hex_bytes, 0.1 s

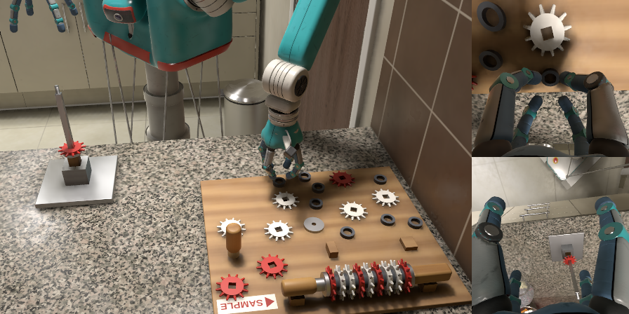R -430 390 1064, 0 100 0, 71 0 -70, 126, tips 0 -73 123, 72 0 123, 0 72 123, -72 0 123. L 95 638 830, 0 100 0, -64 0 -77, 35, tips 0 24 123, 24 0 123, 0 -24 123, -24 0 123. Base. Camera 1568, 0 59 81, 100 0 0

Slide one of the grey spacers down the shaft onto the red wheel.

80080080080080080000080080080080080080080080080080080080080A802845800800800B99800800800800800800800800800800800800800800800
